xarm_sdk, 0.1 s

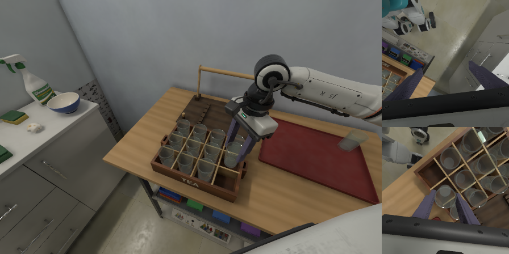R 379 -244 120, -1 10 -99, 100 9 -1, 54. L 337 330 322, 0 0 -100, 0 100 0, 128. Base. Head -17 46. Camera 147 -24 523, 67 -21 -72, -30 -96 0
right.set_servo_cartesian([379.1, -243.8, 120.0, -179.7, -5.7, 95.2])
right.set_gripper_position(359)
left.set_servo_cartesian([337.3, 330.2, 322.1, -179.9, 0.1, -179.9])
left.set_gripper_position(850)
base.move(0.0, 0.0, 0.0)
head.move(-17.2, 45.7)

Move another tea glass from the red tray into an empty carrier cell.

right.set_servo_cartesian([379.2, -243.8, 92.6, -179.9, -5.7, 95.2])
right.set_gripper_position(328)
left.set_servo_cartesian([337.3, 330.3, 322.1, -180.0, 0.1, -179.9])
base.move(-0.3, 0.0, 0.0)
head.move(-17.0, 45.7)
